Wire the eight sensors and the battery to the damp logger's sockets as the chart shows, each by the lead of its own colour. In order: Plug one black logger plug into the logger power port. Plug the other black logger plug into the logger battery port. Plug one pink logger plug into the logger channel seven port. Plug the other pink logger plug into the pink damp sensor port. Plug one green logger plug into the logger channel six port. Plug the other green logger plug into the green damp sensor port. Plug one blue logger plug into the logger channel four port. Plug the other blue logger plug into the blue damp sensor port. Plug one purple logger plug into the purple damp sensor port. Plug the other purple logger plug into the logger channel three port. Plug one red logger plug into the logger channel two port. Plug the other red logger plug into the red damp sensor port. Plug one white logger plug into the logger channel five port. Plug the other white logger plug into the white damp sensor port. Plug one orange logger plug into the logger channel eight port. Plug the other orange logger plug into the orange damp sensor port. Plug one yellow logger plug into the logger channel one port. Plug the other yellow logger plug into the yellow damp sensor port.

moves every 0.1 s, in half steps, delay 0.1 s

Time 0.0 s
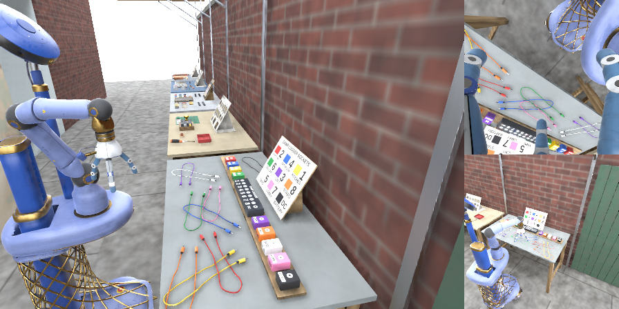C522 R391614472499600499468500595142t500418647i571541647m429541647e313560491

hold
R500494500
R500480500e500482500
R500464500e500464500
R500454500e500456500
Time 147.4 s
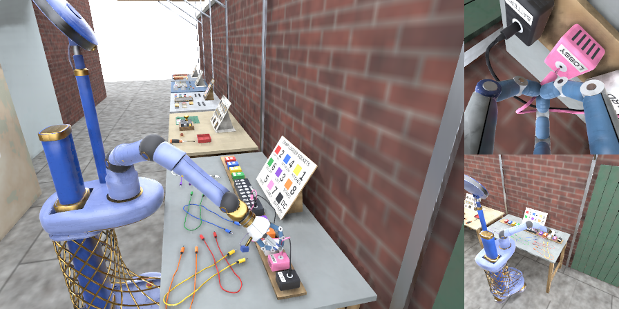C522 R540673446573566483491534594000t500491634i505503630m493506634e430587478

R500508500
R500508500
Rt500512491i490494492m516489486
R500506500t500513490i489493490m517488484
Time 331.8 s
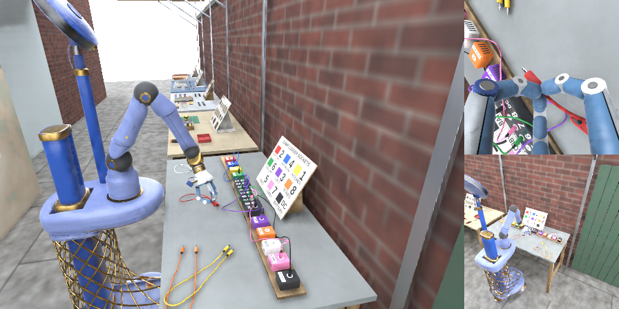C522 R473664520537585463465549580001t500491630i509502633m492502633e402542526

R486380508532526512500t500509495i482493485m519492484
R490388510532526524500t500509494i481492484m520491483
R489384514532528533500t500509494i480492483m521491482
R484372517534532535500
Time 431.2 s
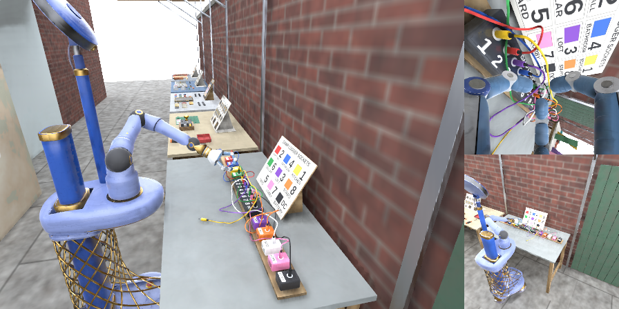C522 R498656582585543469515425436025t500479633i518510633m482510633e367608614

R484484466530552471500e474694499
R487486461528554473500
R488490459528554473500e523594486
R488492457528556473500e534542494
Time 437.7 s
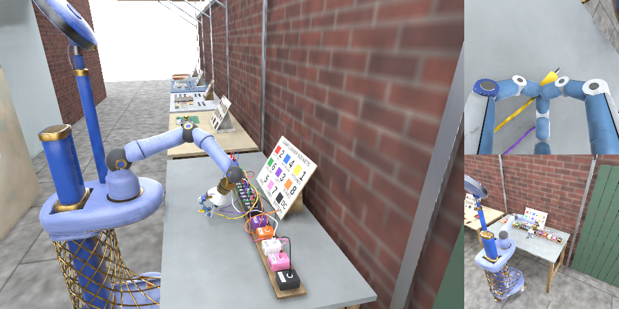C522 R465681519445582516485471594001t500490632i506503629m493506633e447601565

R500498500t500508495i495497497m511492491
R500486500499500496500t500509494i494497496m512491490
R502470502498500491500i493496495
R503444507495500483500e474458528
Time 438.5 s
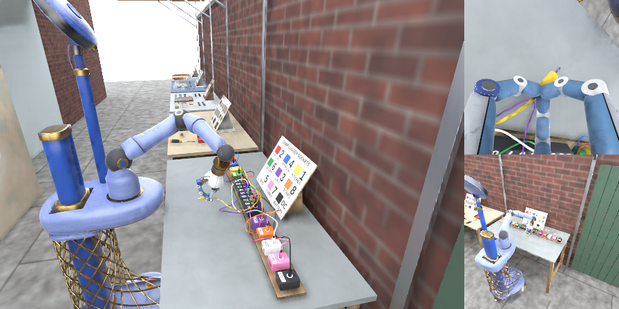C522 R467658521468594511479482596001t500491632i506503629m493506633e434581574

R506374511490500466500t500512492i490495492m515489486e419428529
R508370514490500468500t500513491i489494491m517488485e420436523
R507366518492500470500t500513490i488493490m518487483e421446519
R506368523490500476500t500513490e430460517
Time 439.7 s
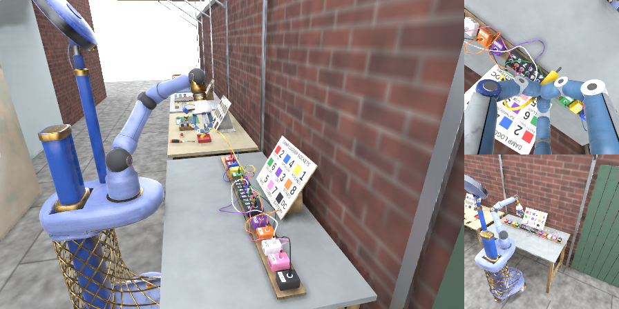C522 R466599555514597478472525593000t500492633i506503630m493507634e389572598

R477528597481490474500t500513490i489493490m517487484
R476532591486490467500t500510492i491495493m514489487
R479534588493492460500
R482536582502494456500
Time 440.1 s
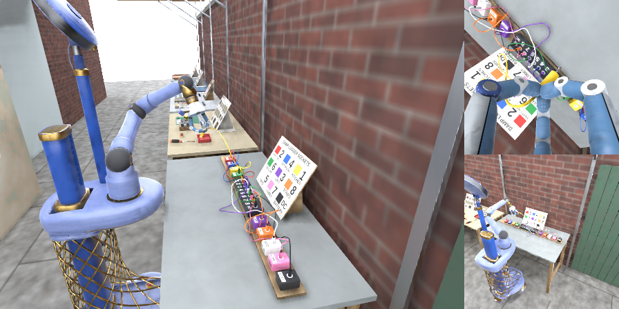C522 R462605575539587470475542587000t500492633i506503630m493507634e368590609

R485540579509496453500e408606521
R487542577517498454500t500511492m515489487e417608510
R490548575522500457500t500512491i489494491m516488485e427610500
R494560582519500467500t500511492i490494493m515489487
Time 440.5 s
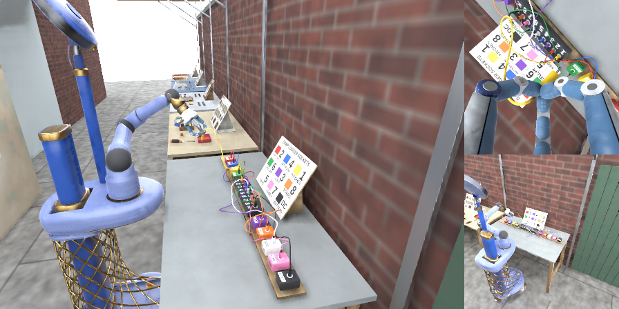C522 R460614593567571479488538592000t500492633i506503630m493507634e349613612

R499572589514500478500t500512491i489494491m516488485
R507588593508498489500t500514489i487493489m518487482
R515598592503498496500i486492488m519486481
R528602589e511546498
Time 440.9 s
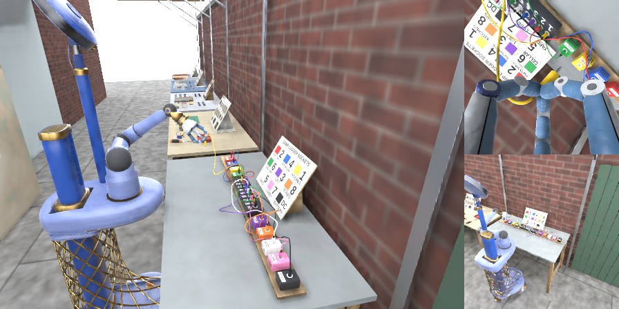C522 R461629610575564483492534594000t500492633i506503630m494507634e345628610

R539600583e526526505
R561590575
R582574563502498502500
R603560548
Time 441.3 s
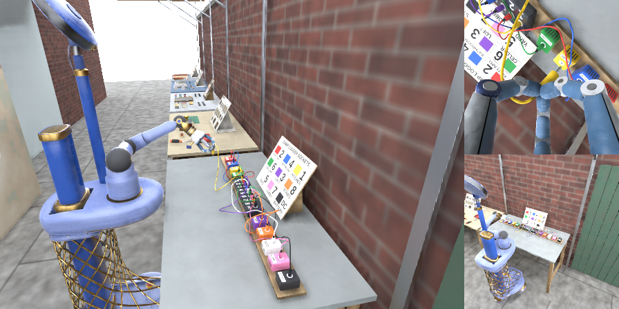C522 R475651630575564483492534594000t500492633i506503630m494507634e356637612

R612548534
R604544522
R587544515502498500500
R561546510
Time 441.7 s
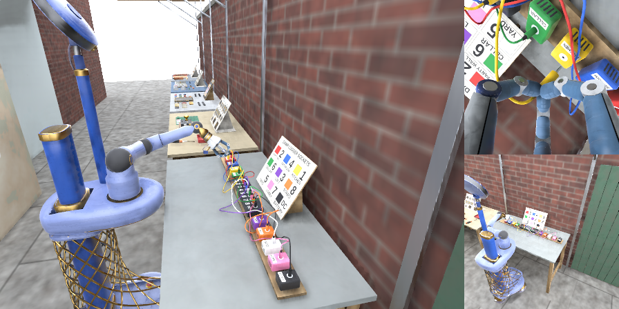C522 R496662636575564483492534594000t500492633i506503630m494507634e376638613

R540544506
R524532503
R512520500
Rt500513490i488493490m517487484
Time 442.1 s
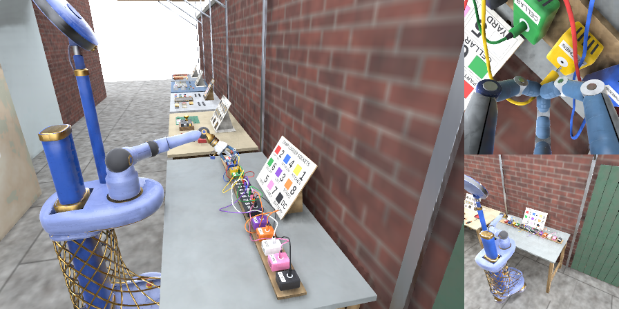C522 R502669637575564483492534594000t500492633i506503630m494507634e382640612

R502502500t500511492i491495493m514489487
hold
hold
R502500498501500496500e496498501
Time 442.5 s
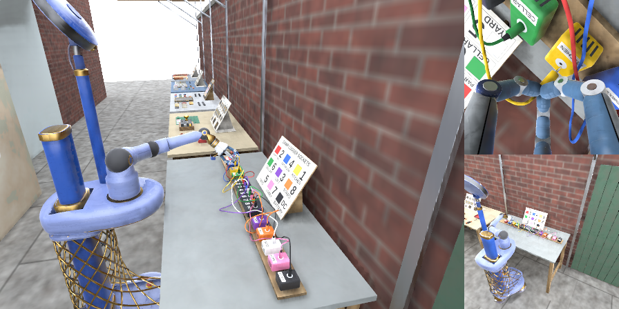C522 R502670637575564484492534594000t500492633i506503630m494507634e382640612

R507502497503500493500e492500500
R505506497503500493500e490504500
R503510496502500492500e492506500
R502512498
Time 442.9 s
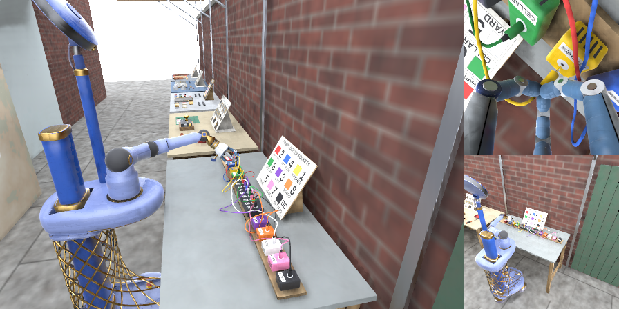C522 R504671636578560485493532594000t500492633i506503630m494507634e380641612

R500512500
R500514500
R500516500e500496502
R500522498t500512491i490494492m515489486e498496502
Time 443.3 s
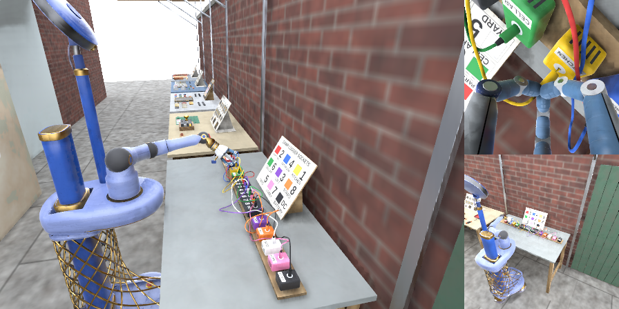C522 R504674636579560485494533594000t500491633i506503630m493506634e380641612

R500522500t500513490i488494490m517488484e500496502
R500522500t500514489i487493489m518487482e504502501
R502524500t500515488i487492488m519487481
hold
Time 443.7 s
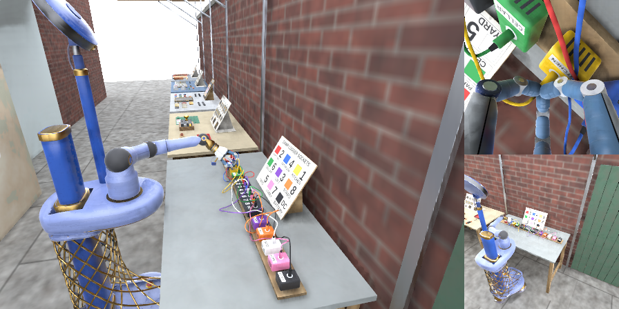C522 R503675636579559485494533594000t500491633i505503630m493506634e379641612

hold
R500506500
R496496499t500515489i487493489
R496494499t500510492i491495493m513490487
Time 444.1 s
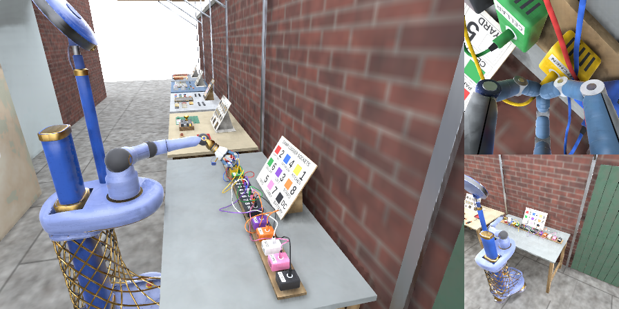C522 R503675636579560485493533594000t500491633i505503630m493506634e379641613

Rt500501497i500500499m502496494
Rt500494499i507504502m494501498
Rt500493499i508505502m493501498
Ri508505503m493502500
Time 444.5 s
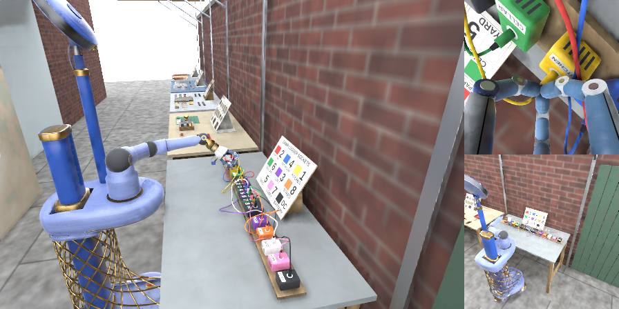C522 R503675636579560485494533594009t500487632i510506631m489507632e379640613

Rm497501500
Ri504502501
Rt500497500i506503501m498501500
Rt500495500i508505501m496503500
Ri509505501
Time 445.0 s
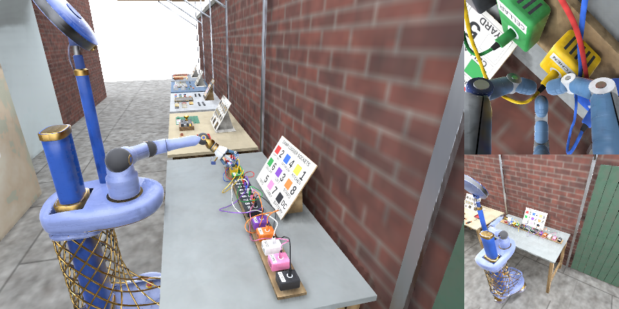C522 R503675636579560485494533594017t500483632i514508632m485508632e379640613

Ri508505501
Ri508504502
Re503516496
Ri507504503e505530493
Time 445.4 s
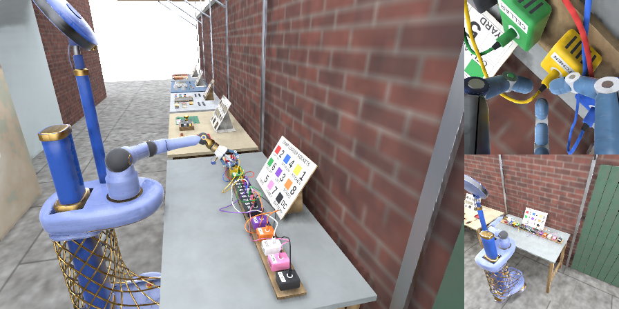C522 R503674636579560485494532594025t500479632i517510631m482511632e379641613

Re504532491
R498498502i506504503
R493488503i506504503e493492503
R485474503i505503503e482472509
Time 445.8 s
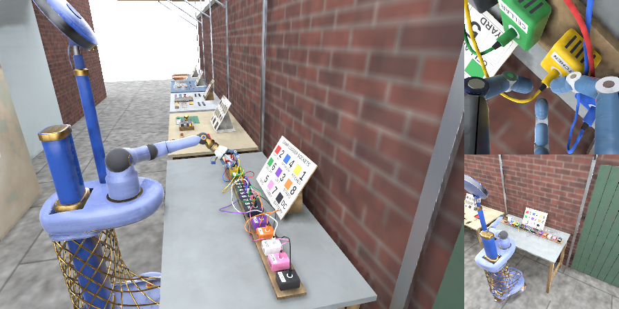C522 R503673636578560485494532594027t500479632i520511632m482511632e379643612

R477458502
R469444502i497498499
R459438500i495497498
R447440492
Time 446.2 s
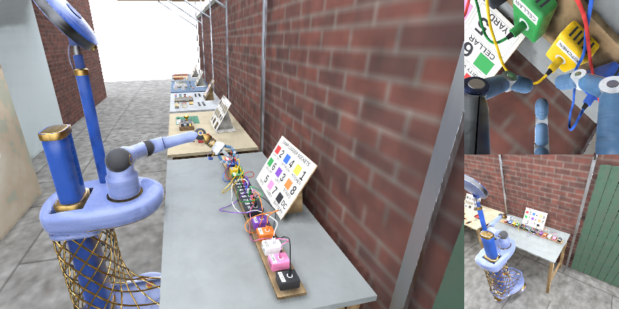C522 R497664637579560485493532594028t500479632i522513634m482511632e372637614

R434442483
R424450473
R415454467
R411458465
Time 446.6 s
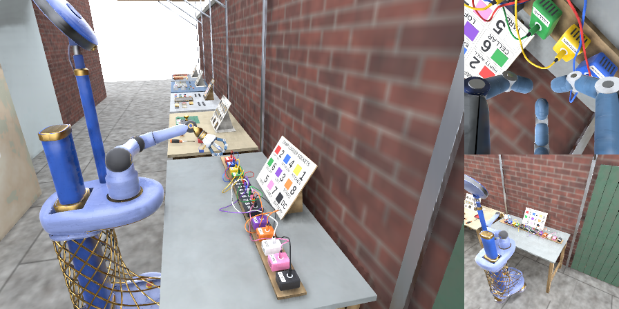C522 R482652633579560486493532594026t500479632i518511633m482511632e355632613

R413460465e419500478
R423464469
R438470474e451512480
R455480481e469522484
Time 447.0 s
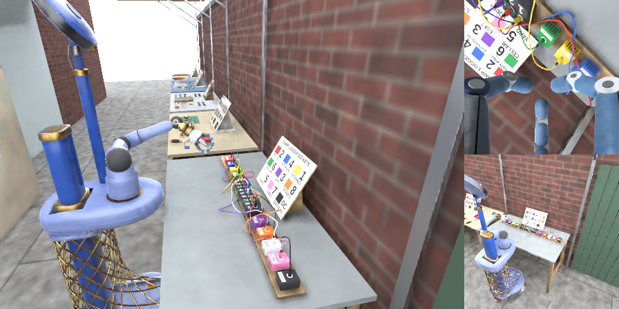C522 R464644626579560486493532595026t500479632i518511633m482511632e340632608

R472488488e485518491
Re496510497
R498498498
hold
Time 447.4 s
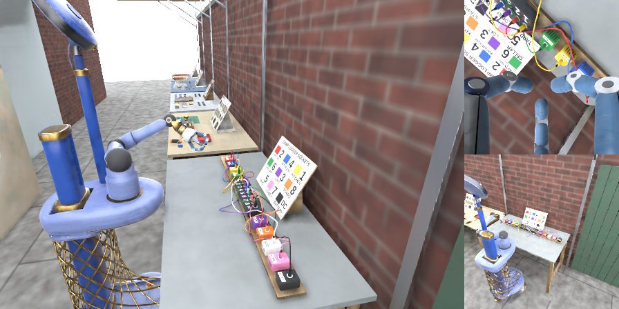C522 R459642624578560485493532594026t500479632i518511633m482511632e338635607

R500500500
hold
hold
hold
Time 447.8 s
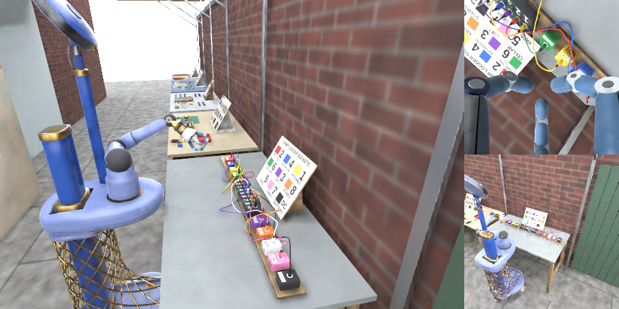C522 R458642624578560485494532594026t500479632i518511633m482511632e338635607

hold
hold
hold
hold
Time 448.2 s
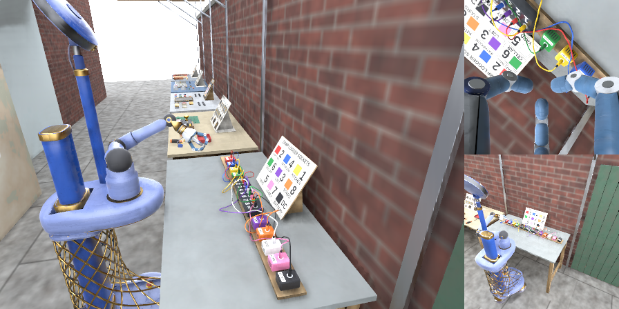C522 R459642624578560485494532594026t500479632i518511633m482511632e338635607

hold
hold
hold
hold
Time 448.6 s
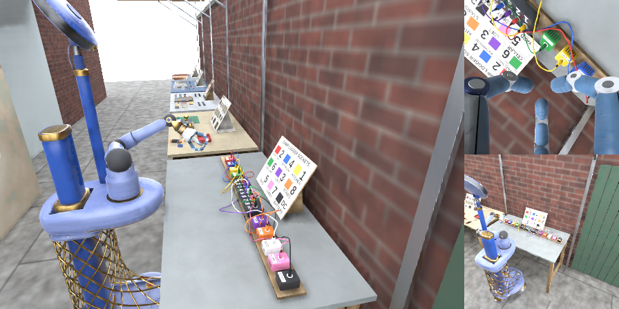C522 R459642624578560485494532594026t500479632i518511633m482511632e338635607

done
